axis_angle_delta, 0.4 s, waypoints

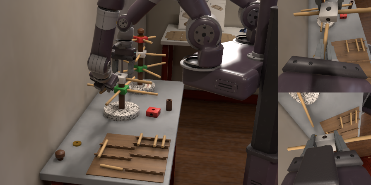R 480 95 255, -1 11 -99, -95 -31 -2, 57. L 435 233 256, 44 -60 -67, -90 -29 -33, 11. Base. Camera -474 1156 763, 58 -72 -38, -77 -63 1

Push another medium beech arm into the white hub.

right position: 0.0 0.0 0.0; rotation: 0.10 -0.02 1.00 0.3; gripper: 4.7
left position: 0.5 -1.9 0.0; rotation: -0.47 0.55 0.69 0.8; gripper: 0.0
base: 0.0 0.0 0.0
